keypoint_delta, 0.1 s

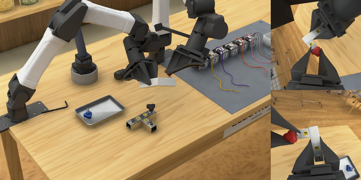R 69 841 1169, 26 46 -85, -82 -36 -44, 25. L 120 815 1196, -40 75 -53, 20 63 75, 28. Camera 986, 1 60 80, 100 -2 0

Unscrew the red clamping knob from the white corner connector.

R500500500491496495508503504 L500515518481468459520471467
